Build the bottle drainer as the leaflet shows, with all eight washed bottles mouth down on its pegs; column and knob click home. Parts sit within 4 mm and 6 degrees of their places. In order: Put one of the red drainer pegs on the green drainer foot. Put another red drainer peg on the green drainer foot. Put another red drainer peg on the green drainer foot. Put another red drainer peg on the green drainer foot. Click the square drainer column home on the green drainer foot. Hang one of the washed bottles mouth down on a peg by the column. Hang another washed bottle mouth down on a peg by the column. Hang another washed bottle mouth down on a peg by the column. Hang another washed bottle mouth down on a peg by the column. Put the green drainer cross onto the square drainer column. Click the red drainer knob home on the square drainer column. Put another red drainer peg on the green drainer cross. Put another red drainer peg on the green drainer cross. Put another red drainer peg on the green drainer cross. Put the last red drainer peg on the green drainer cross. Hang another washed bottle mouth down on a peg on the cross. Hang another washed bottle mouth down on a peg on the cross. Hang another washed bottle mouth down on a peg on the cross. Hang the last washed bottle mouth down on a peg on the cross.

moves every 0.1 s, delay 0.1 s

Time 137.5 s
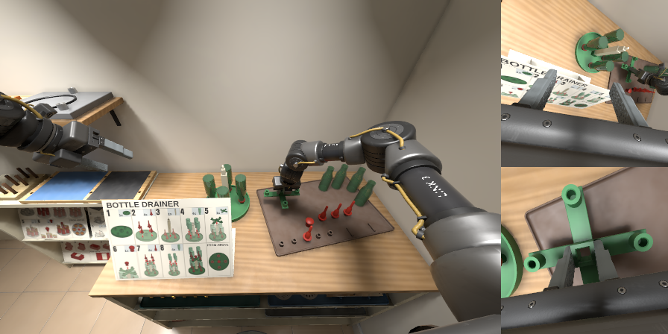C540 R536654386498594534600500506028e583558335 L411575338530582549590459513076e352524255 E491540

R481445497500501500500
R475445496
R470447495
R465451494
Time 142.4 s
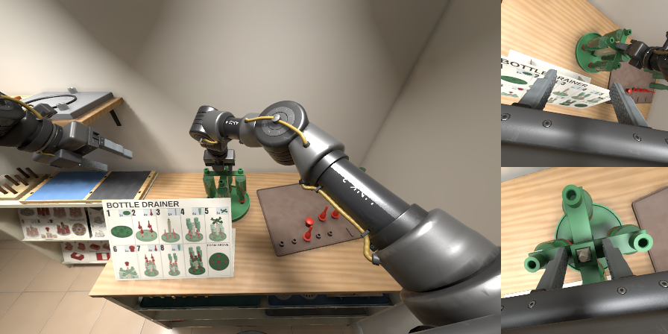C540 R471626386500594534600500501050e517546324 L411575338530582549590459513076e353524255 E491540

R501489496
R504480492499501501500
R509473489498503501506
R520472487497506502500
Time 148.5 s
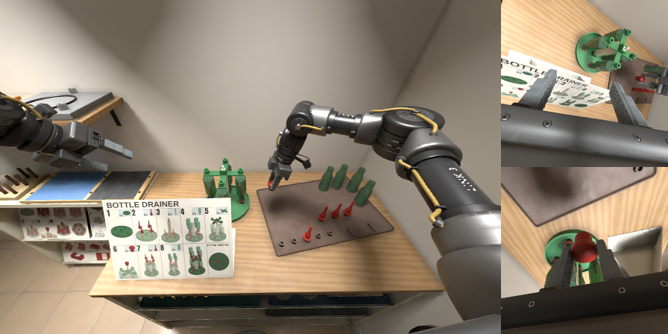C540 R516626370476597499499499400035e581549334 L411575338530582549590459513076e352524255 E491540

R456466514501514500500e458475502
R456467514500514501500e455473499
R455467515500515500500e450473496
R454470515501515500500
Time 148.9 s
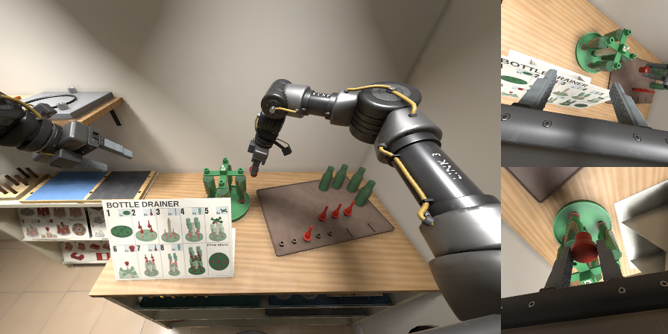C540 R498612376476597504478499402035e562537335 L411575338530582549590459513076e352524255 E491540

R452473515501515500500
R454481515500514500500e436489487
R456491515500513500500e433497483
R462501513501511500500
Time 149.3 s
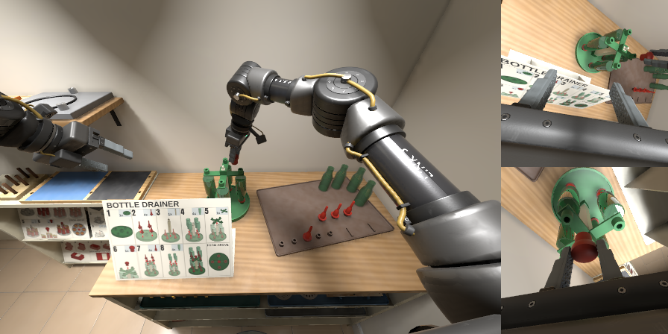C540 R479604382478597509459499409035e536534329 L411575338530582549590459513076e353524256 E491540

R472512509501508500500
R484516506501505500500
R494514504
R500508502
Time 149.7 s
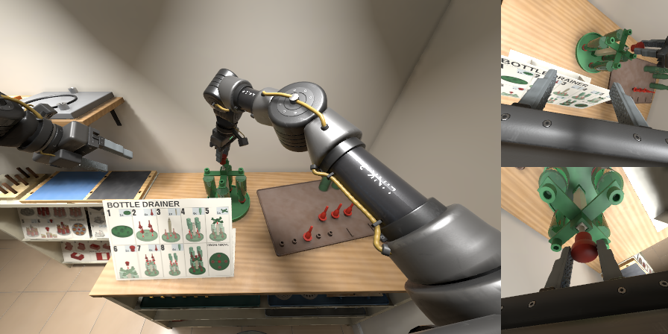C540 R471609385479597512451500413035e522540325 L411575338530582549590459513076e353524255 E491540

hold
hold
hold
hold
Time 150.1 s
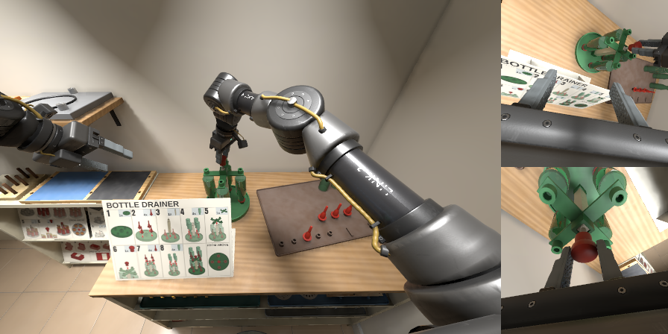C540 R471610385479597512452500413035e522540326 L411575338530582549590459513076e353524256 E491540

R500500500
R500501500
R500502500
R500503500500501500500
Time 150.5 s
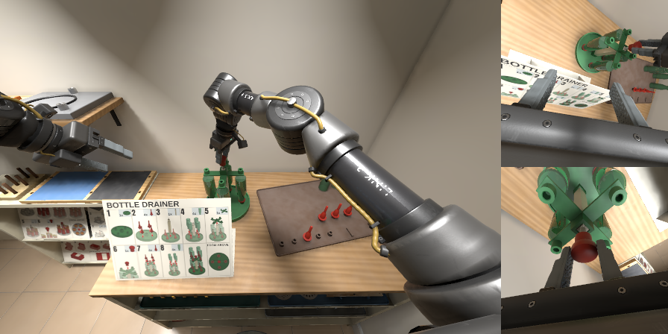C540 R470610385479597512452500413035e522541326 L411575338530582549590459513076e352524255 E491540

R500504500
R500505500
R500505500
R500506499
